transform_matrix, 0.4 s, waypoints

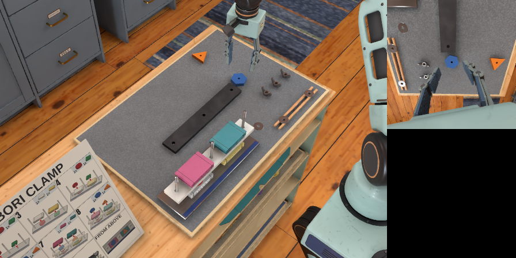R 559 -218 99, -1 1 -100, 96 27 -1, 65. Base. Camera -1 648 1064, 40 -47 -79, -75 -66 0
matrix: -0.274 0.962 -0.011 0.559 0.962 0.274 0.013 -0.218 0.015 -0.007 -1.000 0.099; gripper: 0.065
base: 0.000 0.000 0.000

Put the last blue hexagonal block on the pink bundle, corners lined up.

matrix: -0.279 0.960 -0.001 0.560 0.960 0.279 -0.001 -0.218 0.000 -0.001 -1.000 0.060
